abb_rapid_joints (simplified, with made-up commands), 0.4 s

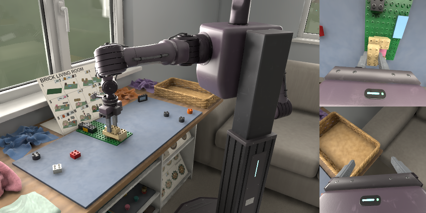R joints -22 4 10 135 -1 -73 11, 451 -314 157, 65 -18 -74, -26 -96 1, 110. L joints 86 100 -108 114 -70 -8 -44, 293 459 78, -1 -1 -100, 56 -83 0, 31. Torso joints 728. Base. Camera -782 767 683, 81 -42 -41, -45 -89 3
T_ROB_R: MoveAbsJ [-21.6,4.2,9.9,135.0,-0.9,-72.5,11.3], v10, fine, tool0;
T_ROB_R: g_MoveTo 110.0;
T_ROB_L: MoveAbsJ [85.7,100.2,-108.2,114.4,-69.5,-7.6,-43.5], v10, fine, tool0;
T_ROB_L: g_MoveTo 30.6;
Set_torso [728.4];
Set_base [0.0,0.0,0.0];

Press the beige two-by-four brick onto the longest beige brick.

T_ROB_R: MoveAbsJ [-21.6,4.3,9.8,134.9,-0.8,-72.5,11.3], v10, fine, tool0;
T_ROB_L: MoveAbsJ [85.3,99.4,-108.6,113.9,-68.7,-7.7,-43.3], v10, fine, tool0;
T_ROB_L: g_MoveTo 0.0;
Set_base [-0.1,0.0,0.0];
